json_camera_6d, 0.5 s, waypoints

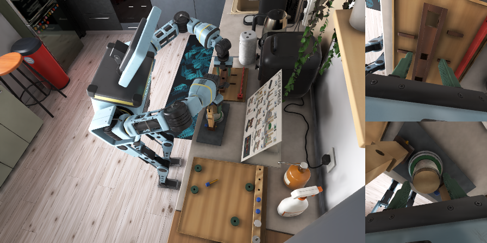R 177 -79 1280, 18 57 80, 61 57 -55, 71. L 264 -307 1461, 17 57 80, 96 10 -27, 57. Base. Camera 2028, -17 -56 -81
{"right": {"position": [0.177, -0.079, 1.280], "rotation": [0.772, -0.585, 0.248, 0.610, 0.575, -0.545], "gripper": 0.071}, "left": {"position": [0.264, -0.307, 1.461], "rotation": [0.237, -0.814, 0.531, 0.957, 0.102, -0.270], "gripper": 0.057}, "base": [0.000, 0.000, 0.000]}

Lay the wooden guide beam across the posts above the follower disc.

{"right": {"position": [0.177, -0.079, 1.280], "rotation": [0.772, -0.585, 0.248, 0.610, 0.575, -0.545], "gripper": 0.071}, "left": {"position": [0.264, -0.286, 1.482], "rotation": [0.227, -0.815, 0.533, 0.960, 0.095, -0.264], "gripper": 0.057}, "base": [0.000, 0.000, 0.000]}
